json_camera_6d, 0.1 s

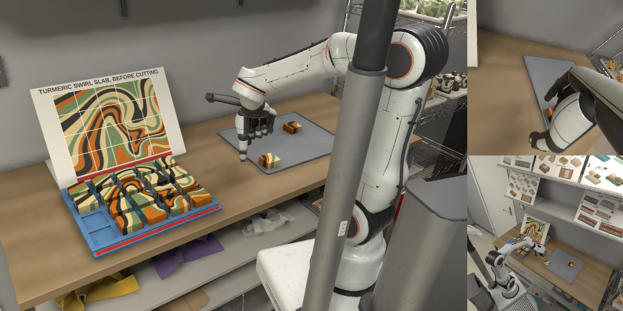R 39 -26 1266, -5 86 51, 20 -49 85, 52, tips 21 16 176, 21 117 178, 9 62 105, -14 57 93, -30 55 84. Base. Camera 724, 4 -85 -52
{"arm": {"position": [0.039, -0.026, 1.266], "rotation": [-0.978, -0.146, 0.147, 0.200, -0.489, 0.849], "gripper": 0.052, "thumb": [0.021, 0.016, 0.176], "index": [0.021, 0.117, 0.178], "middle": [0.009, 0.062, 0.105], "ring": [-0.014, 0.057, 0.093], "little": [-0.030, 0.055, 0.084]}, "base": [0.000, 0.000, 0.000]}

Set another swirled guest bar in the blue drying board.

{"arm": {"position": [0.086, -0.033, 1.289], "rotation": [-0.977, -0.141, 0.160, 0.210, -0.500, 0.840], "gripper": 0.053, "thumb": [0.021, 0.016, 0.176], "index": [0.021, 0.117, 0.178], "middle": [0.009, 0.062, 0.105], "ring": [-0.014, 0.057, 0.093], "little": [-0.030, 0.056, 0.084]}, "base": [0.000, 0.000, 0.000]}
